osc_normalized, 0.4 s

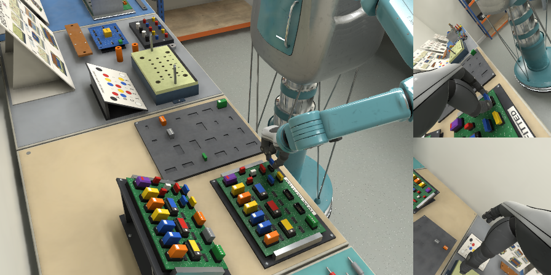R 467 69 393, 0 0 -100, 100 0 0, 96, tips 15 -12 123, 21 106 124, 4 106 125. L 340 354 47, 0 -3 -100, -4 100 -3, 6, tips 15 -32 124, 16 -61 125, 7 -45 63. Base. Camera 806 944 780, -32 -67 -67, -91 42 1

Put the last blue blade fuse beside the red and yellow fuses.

[0.000, 0.000, 0.000, 0.000, 0.000, 0.000, -1.00, 0.000, 0.000, 0.000, 0.000, 0.000, 0.000, 0.000, 0.000, 0.000, 0.002, 0.000, -0.018, 0.001, 0.003, 0.001, 1.00, 0.000, 0.000, 0.000, 0.000, 0.000, 0.000, 0.000, 0.000, 0.000, 0.000, 0.000, 0.000]
